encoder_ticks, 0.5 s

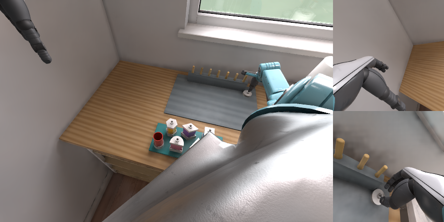R joints -2 47 39 49 20 -48 30, 230 -803 65, 0 0 -100, 24 -97 0, 25, tips 15 27 124, 21 66 125, 4 67 125. L joints 104 5 -69 88 63 -105 74, 473 -27 499, 0 0 -100, -100 0 0, 96, tips 15 12 123, 21 -106 124, 4 -106 125. Torso joints 472. Base. Head -40 54. Camera 82 -47 660, 45 -38 -81, -64 -77 0
2031,2584,2487,2607,2280,1497,2388,25,15,27,124,21,66,125,4,67,125,3230,2110,1258,3047,2770,849,2892,96,15,12,123,21,-106,124,4,-106,125,472,0,0,2048,1595,2661

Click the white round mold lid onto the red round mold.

2073,2584,2460,2528,2272,1550,2375,19,15,32,124,21,61,125,4,63,125,3230,2110,1258,3047,2770,849,2892,96,15,12,123,21,-106,124,4,-106,125,472,0,0,2048,1596,2660
